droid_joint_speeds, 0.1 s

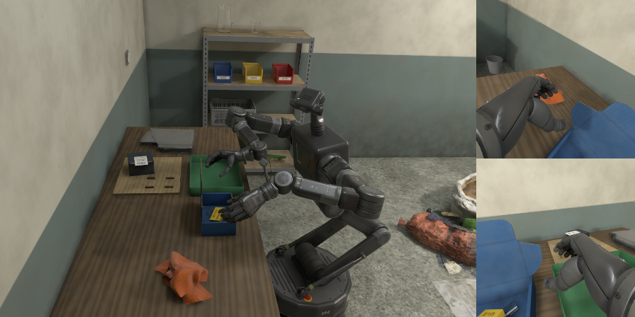R joints 114 15 -98 117 -153 102 -30, 557 26 144, 71 37 -60, 66 -64 39, 63, tips 15 8 124, 21 86 126, 4 86 125, -13 87 122, -27 89 109. L joints -29 103 49 115 47 -48 130, 597 377 184, 72 -47 -52, -57 -82 -5, 64, tips 15 -7 125, 21 -86 126, 4 -86 125, -12 -87 122, -27 -89 109. Torso joints 168. Base. Camera 910 1479 967, -27 -85 -46, -96 28 4

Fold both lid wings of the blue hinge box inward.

[0.17, -0.35, -0.19, -0.37, 0.31, 0.20, 0.80, 0.33, 0.000, 0.000, 0.000, 0.000, 0.000, 0.000, 0.000, 0.000, 0.000, 0.000, 0.000, 0.000, 0.000, 0.000, 0.000, -0.21, 0.13, 0.04, -0.02, -0.37, 0.08, 0.54, 0.33, 0.000, 0.000, 0.000, 0.000, 0.000, 0.000, 0.000, 0.000, 0.000, 0.000, 0.000, 0.000, 0.000, 0.000, 0.000, -0.005, 0.000, 0.000, 0.00]
